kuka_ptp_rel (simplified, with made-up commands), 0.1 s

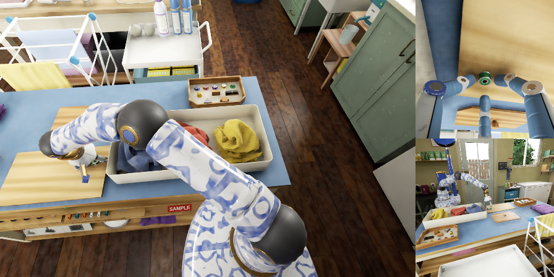R joints -48 61 27 69 -51 49 17, 413 544 30, 32 10 -94, 23 96 18, 34, tips 0 -25 147, 22 13 146, -22 13 146. Torso joints 526. Base. Camera 9 144 737, 54 -5 -84, -10 -100 0

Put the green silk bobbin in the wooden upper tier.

PTP_REL {A1 -0.07, A2 0.11, A3 -0.04, A4 -0.07, A5 -0.03, A6 -0.04, A7 0.06}
